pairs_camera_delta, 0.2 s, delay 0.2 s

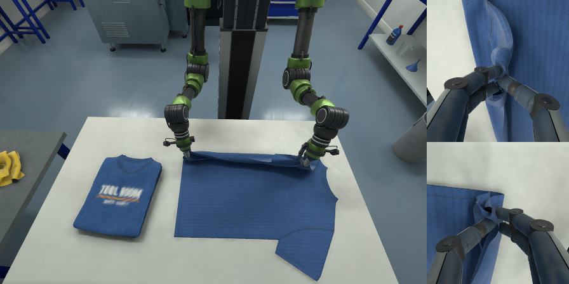R -124 43 962, 0 40 92, -23 -89 39, 0, tips 0 -10 146, 12 5 147, -12 6 148. L 374 70 859, 0 40 92, -28 88 -38, 0, tips 0 8 145, 12 -3 147, -12 -3 146. Base. Camera 1677, 0 -58 -81

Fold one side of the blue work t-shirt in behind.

R: position x=+0 y=+1 z=+0 rotation rx=+0.1 ry=+0.0 rz=+0.0 thumb thumb_x=+0 thumb_y=+18 thumb_z=-9 index index_x=+0 index_y=-13 index_z=-7 middle middle_x=+0 middle_y=-15 middle_z=-7 | L: position x=+0 y=+3 z=+0 rotation rx=+0.1 ry=+0.0 rz=+0.0 thumb thumb_x=+0 thumb_y=-15 thumb_z=-7 index index_x=+0 index_y=+13 index_z=-7 middle middle_x=+0 middle_y=+11 middle_z=-6
